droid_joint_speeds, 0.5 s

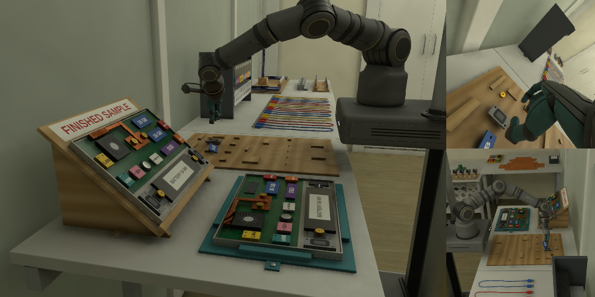R joints -42 67 -46 73 7 60 100, 559 21 841, 0 0 -100, 3 -100 0, 20, tips 14 17 90, 14 61 91, 5 37 62. Torso joints 558. Base. Camera 254 1166 1124, 22 -93 -30, -97 -23 -1

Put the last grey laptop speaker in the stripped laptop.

[0.02, 0.06, 0.03, -0.01, 0.01, -0.05, 0.03, 0.75, 0.000, 0.000, 0.000, 0.000, 0.000, 0.000, 0.000, 0.000, 0.000, 0.000, 0.000, 0.000, 0.000]
